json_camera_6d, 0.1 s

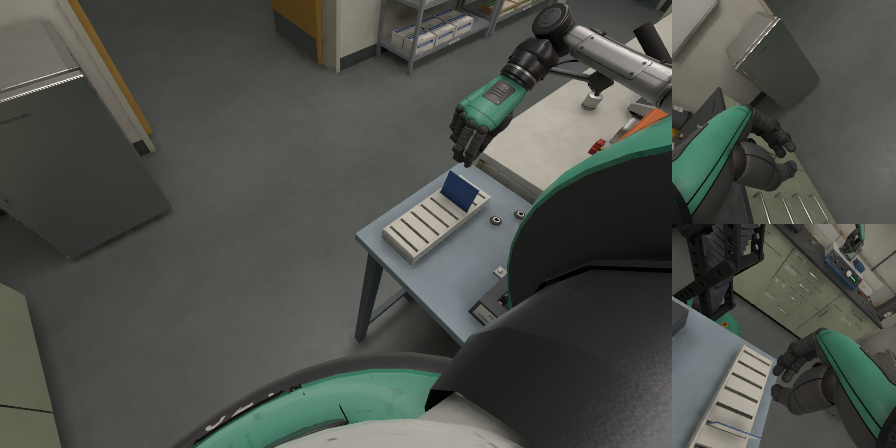R 253 -127 603, -7 61 79, -81 42 -40, 9, tips 15 35 124, 23 59 125, 6 58 126, -10 40 66, -21 39 59. L -550 173 310, -2 58 82, 48 72 -50, 9, tips 14 -35 124, 23 -59 126, 6 -59 125, -10 -41 66, -21 -40 59. Base. Head -29 54. Camera 630, 0 -58 -81
{"right": {"position": [0.253, -0.127, 0.603], "rotation": [0.576, 0.673, -0.465, -0.814, 0.420, -0.401], "gripper": 0.009, "thumb": [0.015, 0.035, 0.124], "index": [0.023, 0.059, 0.125], "middle": [0.006, 0.058, 0.126], "ring": [-0.010, 0.040, 0.066], "little": [-0.021, 0.039, 0.059]}, "left": {"position": [-0.550, 0.173, 0.310], "rotation": [0.879, -0.380, 0.287, 0.476, 0.722, -0.503], "gripper": 0.009, "thumb": [0.014, -0.035, 0.124], "index": [0.023, -0.059, 0.126], "middle": [0.006, -0.059, 0.125], "ring": [-0.010, -0.041, 0.066], "little": [-0.021, -0.040, 0.059]}, "base": [0.000, 0.000, 0.000], "head": [-0.500, 0.950]}

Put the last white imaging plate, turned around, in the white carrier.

{"right": {"position": [0.257, -0.134, 0.618], "rotation": [0.583, 0.668, -0.462, -0.810, 0.427, -0.403], "gripper": 0.009, "thumb": [0.015, 0.035, 0.124], "index": [0.023, 0.059, 0.125], "middle": [0.005, 0.058, 0.126], "ring": [-0.010, 0.040, 0.066], "little": [-0.022, 0.040, 0.059]}, "left": {"position": [-0.551, 0.173, 0.310], "rotation": [0.879, -0.380, 0.287, 0.476, 0.722, -0.502], "gripper": 0.008, "thumb": [0.014, -0.035, 0.124], "index": [0.023, -0.059, 0.126], "middle": [0.007, -0.059, 0.125], "ring": [-0.010, -0.041, 0.066], "little": [-0.021, -0.040, 0.059]}, "base": [0.000, 0.000, 0.000], "head": [-0.499, 0.950]}
